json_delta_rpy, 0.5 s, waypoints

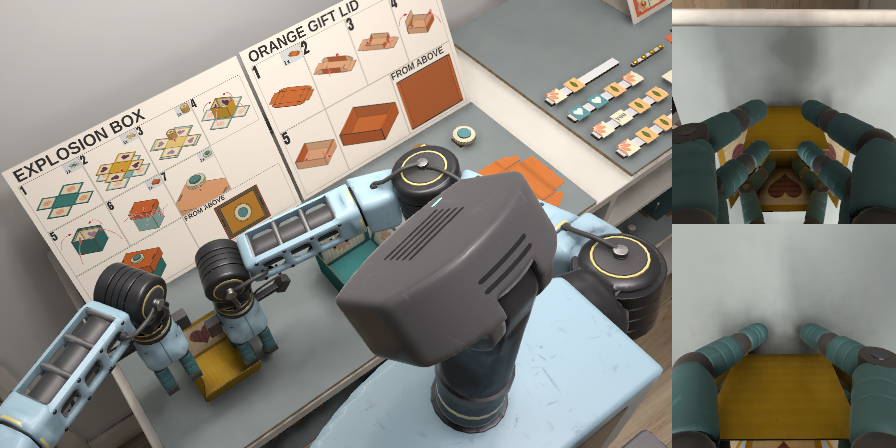R 438 89 865, 0 1 -100, -100 -1 0, 23, tips 19 -19 131, 19 20 131, -19 19 131, -19 -20 131. L 437 207 931, 2 0 -100, 100 0 2, 24, tips 19 20 131, 19 -20 131, -19 -20 131, -19 19 131. Base. Camera -110 202 1870, 53 -29 -80, -57 -82 -8

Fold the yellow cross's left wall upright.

{"right": {"position": {"x": -0.5, "y": -0.4, "z": -5.7}, "rotation": {"roll": -0.6, "pitch": 0.2, "yaw": 0.0}, "grip": 0.20, "thumb": {"thumb_x": 0.0, "thumb_y": 0.3, "thumb_z": -0.7}, "index": {"index_x": 0.0, "index_y": 0.2, "index_z": 0.1}, "middle": {"middle_x": 0.0, "middle_y": 2.6, "middle_z": 0.5}, "ring": {"ring_x": 0.0, "ring_y": 2.0, "ring_z": -0.5}}, "left": {"position": {"x": 0.6, "y": -28.9, "z": -50.5}, "rotation": {"roll": -3.3, "pitch": 0.7, "yaw": 0.0}, "grip": 0.22, "thumb": {"thumb_x": 0.8, "thumb_y": -0.6, "thumb_z": -0.3}, "index": {"index_x": 0.0, "index_y": -0.1, "index_z": -0.1}, "middle": {"middle_x": 0.0, "middle_y": 0.4, "middle_z": -0.2}, "ring": {"ring_x": 0.0, "ring_y": 0.9, "ring_z": 0.9}}, "base": {"forward": 0.0, "left": 0.1, "turn_left": 0.0}}
